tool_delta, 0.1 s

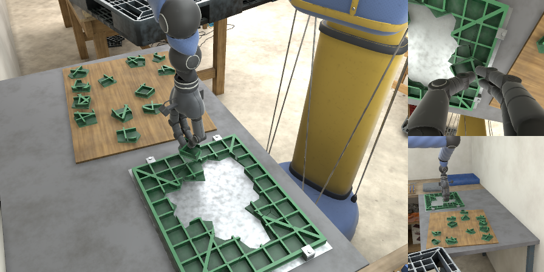R -43 664 756, 0 100 1, -63 0 78, 2, tips 0 -12 176, 15 7 177, -15 17 178. Base. Camera 754, 0 65 76, 100 0 0

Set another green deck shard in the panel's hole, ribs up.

R532459500501500521498t500507497i500498499m500491497 B500500500
